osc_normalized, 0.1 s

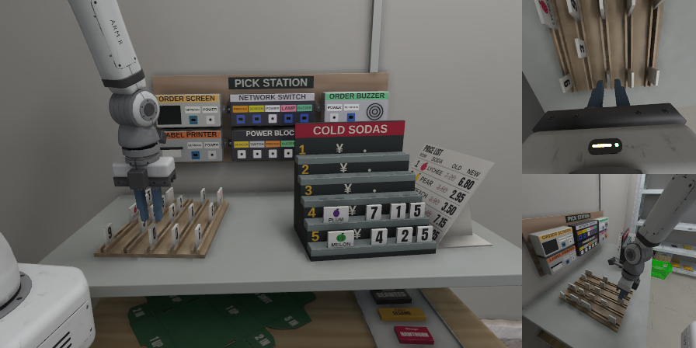R 419 -73 82, 14 1 -99, 9 -100 0, 19. Camera -226 -404 337, 96 15 -24, 15 -99 -1

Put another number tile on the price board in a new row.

[0.001, 0.003, -0.057, 0.000, 0.000, 0.000, 0.65]
